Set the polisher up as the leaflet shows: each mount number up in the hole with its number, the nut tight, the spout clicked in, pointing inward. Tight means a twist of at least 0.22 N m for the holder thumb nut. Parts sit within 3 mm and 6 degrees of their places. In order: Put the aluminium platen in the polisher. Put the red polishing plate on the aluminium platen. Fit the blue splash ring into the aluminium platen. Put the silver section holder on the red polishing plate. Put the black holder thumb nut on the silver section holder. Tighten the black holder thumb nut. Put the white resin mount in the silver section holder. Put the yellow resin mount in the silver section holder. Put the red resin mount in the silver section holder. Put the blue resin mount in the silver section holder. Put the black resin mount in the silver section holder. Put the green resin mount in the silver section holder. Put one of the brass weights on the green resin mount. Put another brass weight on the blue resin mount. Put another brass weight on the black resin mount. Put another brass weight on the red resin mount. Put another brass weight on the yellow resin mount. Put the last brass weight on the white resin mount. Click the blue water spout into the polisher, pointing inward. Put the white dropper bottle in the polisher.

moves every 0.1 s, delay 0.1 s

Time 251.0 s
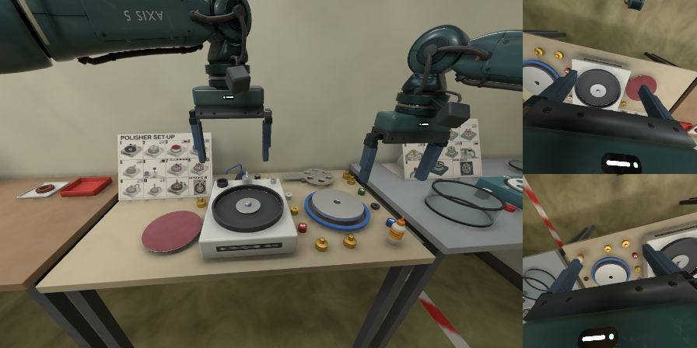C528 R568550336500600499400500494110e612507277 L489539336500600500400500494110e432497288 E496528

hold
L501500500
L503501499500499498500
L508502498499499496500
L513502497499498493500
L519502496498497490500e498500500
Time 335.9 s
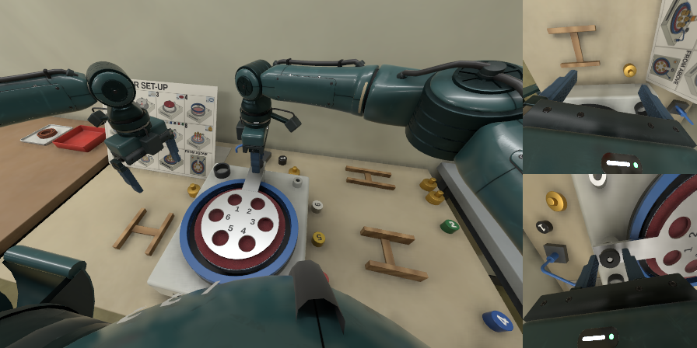C545 R499590346501600500497500400043e557527300 L437587336500600501546500589110e380531286 E512545

R500500500500444499500
R499500499500444499500
R500500500499444500500e500505501
R500500500499444500500
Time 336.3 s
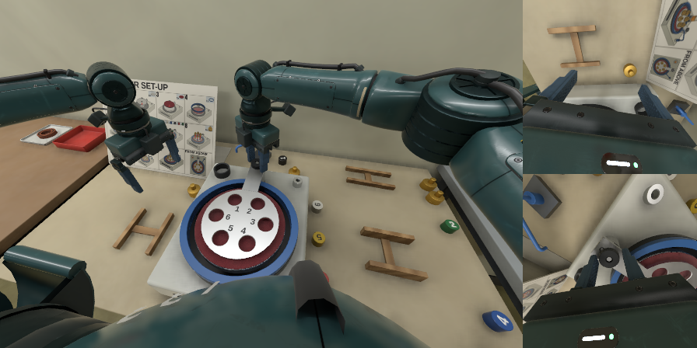C545 R499590346501600500571499429043e557529300 L437587336500600501546500589110e381531286 E512545

R500500500500444500500
R500500500500444500500e501501500
R500500500500456500500
R500500500500478500500
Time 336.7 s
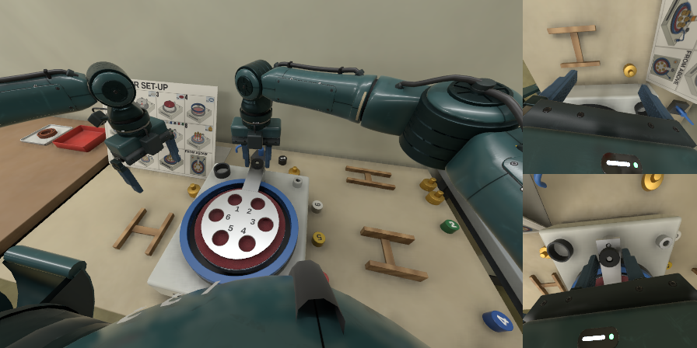C545 R499590346501600500600499503043e558531300 L437587336500600501546500589110e380531286 E512545

R500501500500494500500
hold
R500500500500500500460
R500500500500501500460
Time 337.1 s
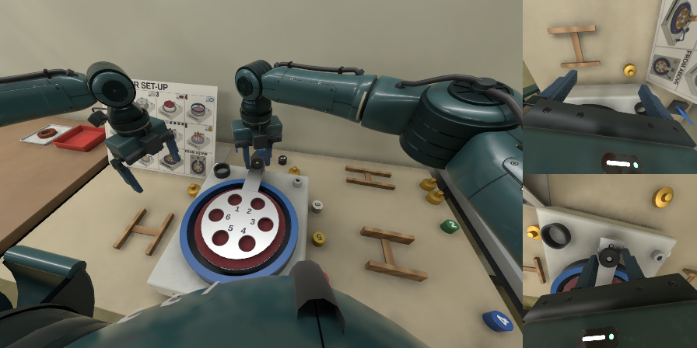C545 R499590346501600500597499523043e558531300 L437587336500600501546500589110e380531286 E512545

R500500500500501500462
hold
R500500500500512500500
R500500500500534500500
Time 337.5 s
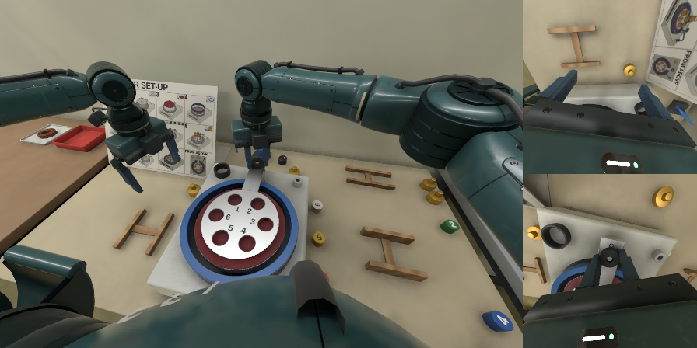C545 R499590346501600500597499522033e558531300 L437587336500600501546500589110e381531286 E512545

R500500500501550500500e499496500
R500500500501555500500
R501500500500556500500e499494499
R501500500500556500500
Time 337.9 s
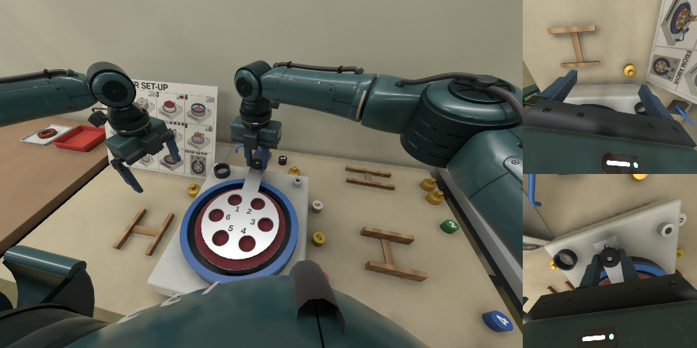C545 R499591346501600500592499461033e557530300 L437587336500600501546500589110e381531286 E512545

R501499500501556500500
R501499500501556500500e501496499
R501499500501556500500
R501499500501556501500e501494499
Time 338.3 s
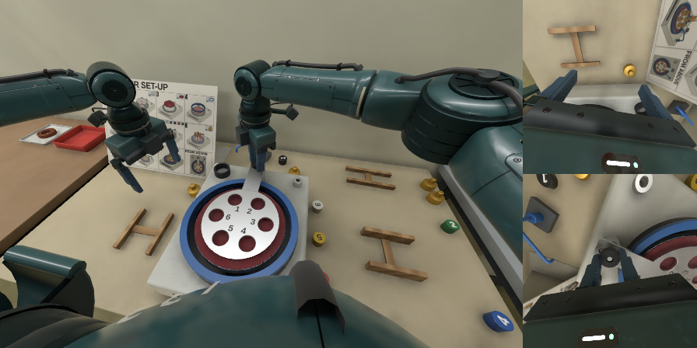C545 R499590346501600500535499406033e557528300 L437587336500600500546500589110e381530286 E512545

R501499499501556501500
R501499499501556500500e500494499
R501499499500556500500
R501499499500556500500e498491498
